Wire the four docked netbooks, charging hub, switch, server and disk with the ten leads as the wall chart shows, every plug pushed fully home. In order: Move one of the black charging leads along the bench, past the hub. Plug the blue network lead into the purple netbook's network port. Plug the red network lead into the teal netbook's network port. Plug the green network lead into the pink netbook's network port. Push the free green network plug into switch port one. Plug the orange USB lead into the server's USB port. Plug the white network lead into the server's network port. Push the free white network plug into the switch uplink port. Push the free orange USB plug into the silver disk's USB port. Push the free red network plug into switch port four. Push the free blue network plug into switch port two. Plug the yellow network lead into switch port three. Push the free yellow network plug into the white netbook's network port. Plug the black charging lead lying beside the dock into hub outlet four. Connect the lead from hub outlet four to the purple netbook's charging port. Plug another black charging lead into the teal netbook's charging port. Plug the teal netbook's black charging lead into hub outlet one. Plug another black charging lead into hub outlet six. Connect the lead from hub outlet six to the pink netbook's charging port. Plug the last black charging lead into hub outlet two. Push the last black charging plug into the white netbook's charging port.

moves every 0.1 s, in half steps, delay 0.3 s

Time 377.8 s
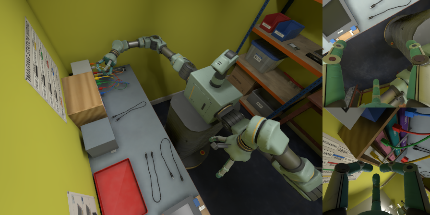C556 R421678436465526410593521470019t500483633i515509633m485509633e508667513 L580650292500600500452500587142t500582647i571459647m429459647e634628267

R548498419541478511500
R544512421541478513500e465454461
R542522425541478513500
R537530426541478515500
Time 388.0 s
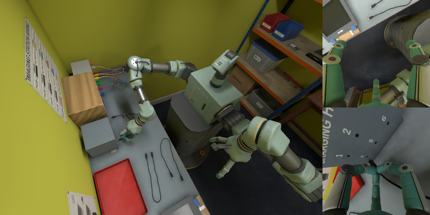C556 R463720339439571465562571535001t500493631i509504633m492504633e478647419 L580650292500600500452500587142t500582647i571459647m429459647e634628267

R498504496
R498502498
R498502498
R496500498
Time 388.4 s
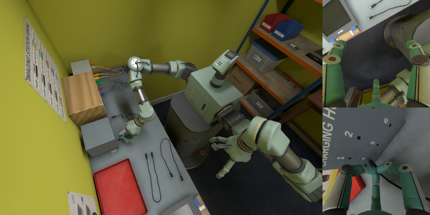C556 R462720338437570465561572534001t500493631i509504633m492504633e478647418 L580650292500600500452500587142t500582647i571459647m429459647e634628267

R496498500
R494496500
R494494502i491495494m510495494
R492494501t500504498i490495493m510495493
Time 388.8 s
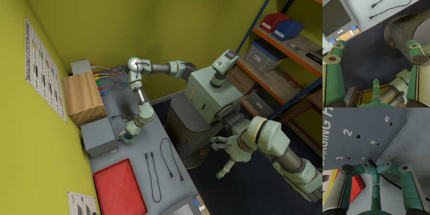C556 R461721337437570465561572534001t500494631i509505633m492504633e478648418 L580650292500600500452500587142t500582647i571459647m429459647e634628267

hold
R492496499t500504497
hold
hold
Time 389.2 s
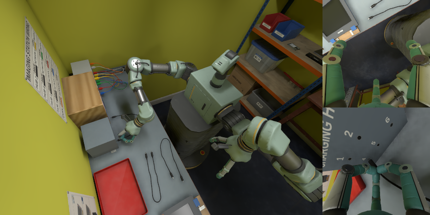C556 R461720337437570465561572534001t500494631i509505633m492504633e478648418 L580650292500600500452500587142t500582647i571459647m429459647e634628267

hold
hold
R494496500
R490496497498500502500
R486496497
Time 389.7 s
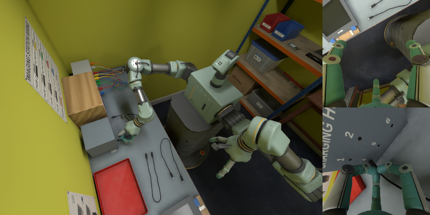C556 R461720337438570465561572534001t500494631i509505633m492504633e478648418 L580650292500600500452500587142t500582647i571459647m429459647e634628266

R482496495
R480496495
R478496492
R476496492
R476496492
R480496495
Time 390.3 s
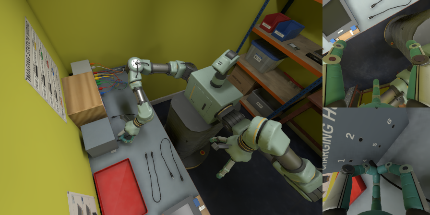C556 R460720337437570465560572534001t500495630i508506633m492505633e478648418 L581650292500600500452500587142t500582647i571459647m429459647e634628266

hold
hold
hold
R490496499t500502499
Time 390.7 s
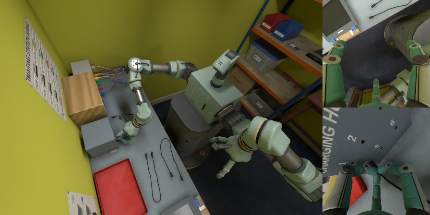C556 R458720336438570465561572534001t500495629i508507632m492506633e477649418 L581650292500600500452500587142t500582647i571459647m429459647e634628266

R498496504t500499501i494494496m507495495
R500496504t500492502i501498499m499499498
R502492506t500488503i506501500m494502499
R517476515t500489503i507503500m494503500e506476504
R536458531500502498500t500493502i506503501m494503501
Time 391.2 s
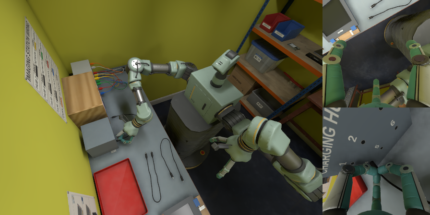C556 R458720336437570465561572534002t500495629i508507632m492506633e477649418 L580650292500600500452500587142t500582647i571459647m429459647e634627266

R538444563502504496500t500498501i502501501m497502501
R521442594505506490500m499501500
R488458617507508486500
R459474625507510484500m501500500e493482626
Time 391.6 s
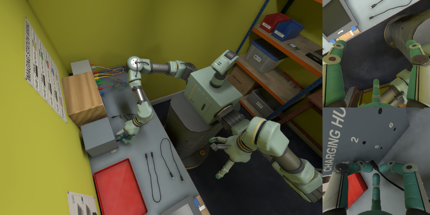C556 R460718338437569465560572534018t500483633i514508632m486508632e478646419 L580651292500600500452500587142t500582647i571459647m429459647e634628267

R439488628507512482500e497496628
R431494623507512482500e501504624
R434498616507510484500e506510613
R438502606507508486500e509512599
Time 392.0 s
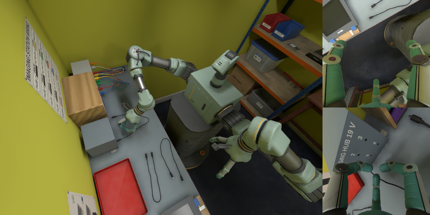C556 R460711354440574469566567533019t500483633i515508633m485509632e478639435 L580650292500600500452500587142t500582647i571459647m429459647e634628267

R447510590505506488500
R457516573505506490500
R472524550
R486528529
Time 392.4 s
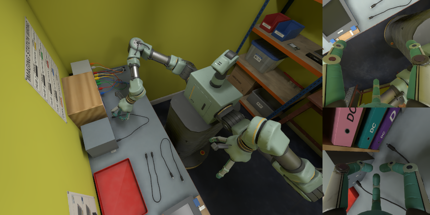C556 R451711372445580475573560532018t500483633i515508633m485509632e478640455 L580650292500600500452500587142t500582647i571459647m429459647e634628267

R495522514
hold
hold
hold
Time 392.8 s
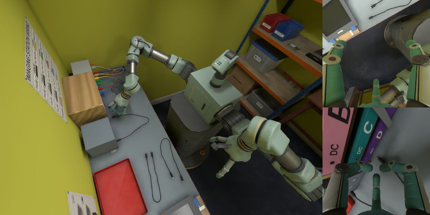C556 R444714383449583479577556531018t500483633i515508633m485509632e479643463 L580650292500600500452500587142t500582647i571459647m429459647e634628267

hold
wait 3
R496524498500498498500
R492550495
R490568495502496498500
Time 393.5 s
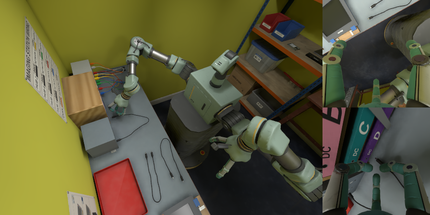C556 R444716384448583479577556531018t500483633i515508633m485509632e479644463 L580650292500600500452500587142t500582647i571459647m429459647e634628267

R492568495502496498500
R496556498e489530485
R500540500
R502522502
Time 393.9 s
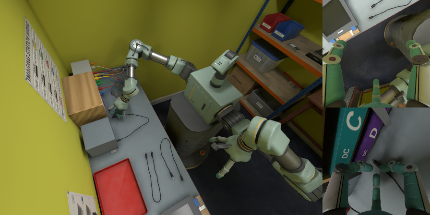C556 R442724383450584479577555533018t500483633i515508633m485509632e477648462 L580650292500600500452500587142t500582647i571459647m429459647e634628267

R502510502
hold
Rt500505500i496499500m503499501
Ri495499500m504498501
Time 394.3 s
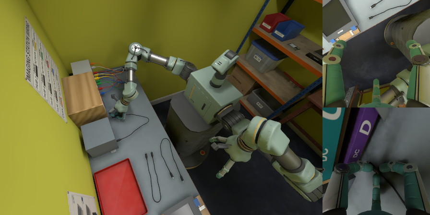C556 R442730383450584479577554534018t500483633i515508633m486508632e476652460 L580650292500600500452500587142t500582647i571459647m429459647e634628267

Rt500505499i495499500
Rt500499500i495498500m505498500
Ri496497500m501500500
Ri496497500
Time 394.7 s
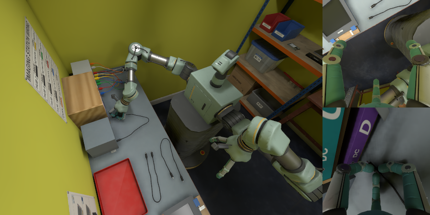C556 R442730383450584478577554533012t500486633i512507633m488507633e476652460 L580650292500600500452500587142t500582647i571459647m429459647e634628266

Ri495497499m500501499
Rt500502499i497499498m504499498
Rt500504498i495498496m507498496
hold
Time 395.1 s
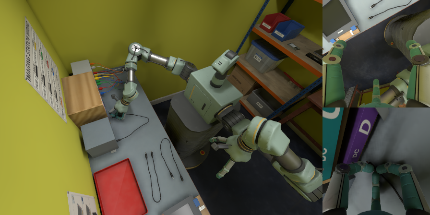C556 R442730383450584478577554533009t500485632i508504633m489505633e476653460 L580650292500600500452500587142t500582647i571459647m429459647e634628267

hold
R500500502m506498497
hold
R502496502
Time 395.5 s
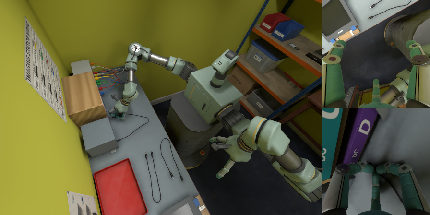C556 R442730383450584478577554533007t500487631i508504633m489505632e476653460 L580650292500600500452500587142t500582647i571459647m429459647e634628267

R502494502
R504492504
R504486504i495498496
R506480504t500501500
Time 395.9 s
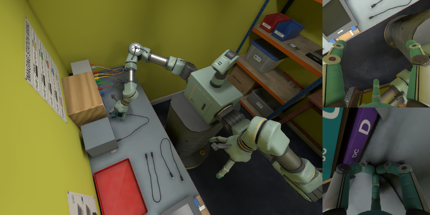C556 R442730383450584479577554533005t500488630i508504633m490504633e476652460 L580650292500600500452500587142t500582647i571459647m429459647e634628267

R506474502
R506466502
R504460502
R502460502
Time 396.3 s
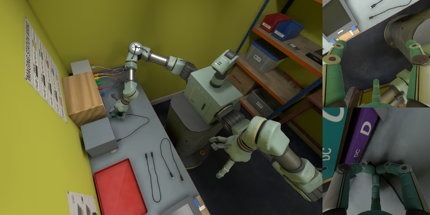C556 R443729383450584479577554533005t500488630i508504633m490504633e476652460 L580650292500600500452500587142t500582647i571459647m429459647e634628267

R502464502
R502474502
hold
hold
